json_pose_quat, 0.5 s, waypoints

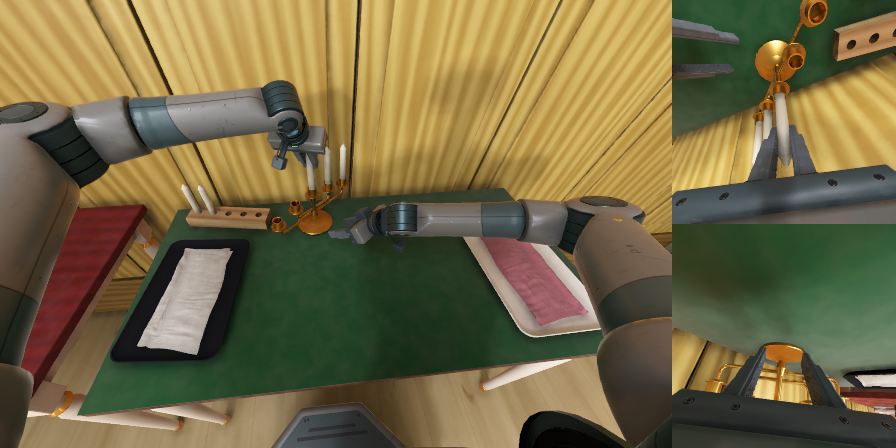R 659 -68 59, 55 50 -67, -67 74 0, 60. L 754 11 243, 55 -15 -82, 26 96 0, 18. Base. Camera 135 -8 640, 68 -6 -73, -9 -100 0
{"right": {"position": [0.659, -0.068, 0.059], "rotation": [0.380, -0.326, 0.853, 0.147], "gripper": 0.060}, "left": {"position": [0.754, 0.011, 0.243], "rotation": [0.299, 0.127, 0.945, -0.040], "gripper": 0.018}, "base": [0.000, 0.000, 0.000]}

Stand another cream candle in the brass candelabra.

{"right": {"position": [0.660, -0.068, 0.059], "rotation": [0.380, -0.329, 0.852, 0.146]}, "left": {"position": [0.754, 0.011, 0.217], "rotation": [0.296, 0.128, 0.946, -0.039], "gripper": 0.010}}
